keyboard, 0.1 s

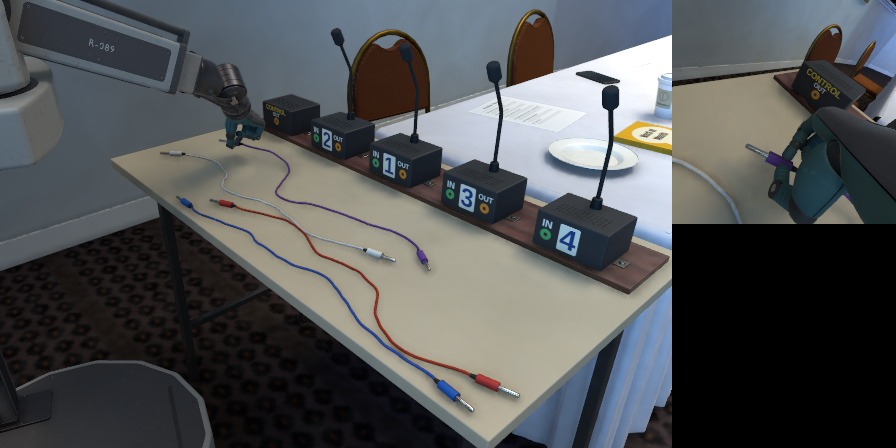R -251 518 1326, -24 96 10, 39 0 92, 0, tips 18 36 105, 19 56 103, 7 32 71, -8 28 65, -17 31 57. Base. Camera 549, 0 49 87, 100 1 0

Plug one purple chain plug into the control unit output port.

> d2 r4 w5 e4
